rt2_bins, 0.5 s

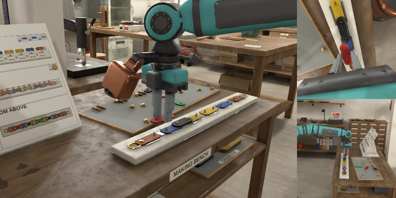R 752 66 64, 0 0 -100, -92 39 0, 27. Camera 512 704 333, 38 -87 -32, -91 -41 2

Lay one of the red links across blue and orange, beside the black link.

0 127 134 124 127 128 133 203
